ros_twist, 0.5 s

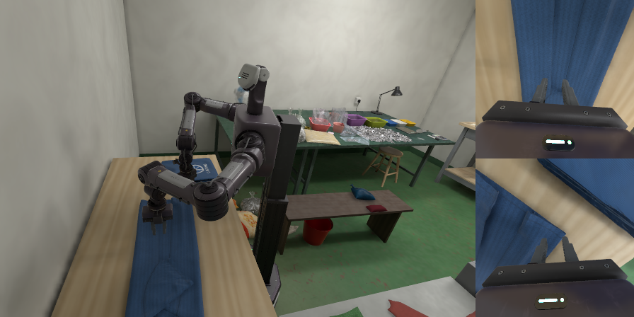R 365 -28 68, 0 0 -100, -59 -81 0, 30. L 422 307 102, 0 0 -100, -97 -24 0, 29. Base. Camera 189 1053 852, -7 -88 -46, -100 3 9

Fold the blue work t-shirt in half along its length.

right_twist: {linear: {x: 0.001, y: 0.003, z: -0.005}, angular: {x: 0.00, y: -0.01, z: 0.34}}
right_gripper: {position: 0.030}
left_twist: {linear: {x: 0.084, y: -0.100, z: -0.001}, angular: {x: -0.01, y: -0.01, z: -0.63}}
left_gripper: {position: 0.029}
cmd_vel: {linear: {x: 0.000, y: 0.000}, angular: {z: 0.000}}
